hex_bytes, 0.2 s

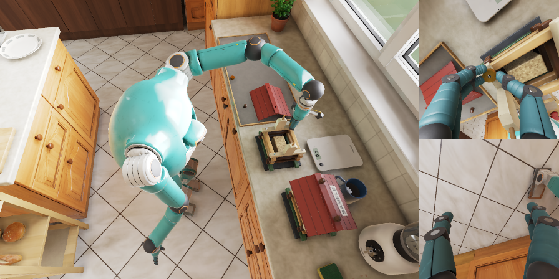R -291 1452 103, 1 100 0, 19 0 98, 126, tips 0 -75 146, 12 74 147, -12 74 147. L 375 840 567, 3 100 6, -49 6 -87, 16, tips 0 20 145, 12 -12 146, -12 -14 147. Base. Camera 1866, 0 86 50, 100 0 0

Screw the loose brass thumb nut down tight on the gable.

800800800800800800000800800800800800800800800800800800800800800800D6480085C8188007AA8158007AB813800800800
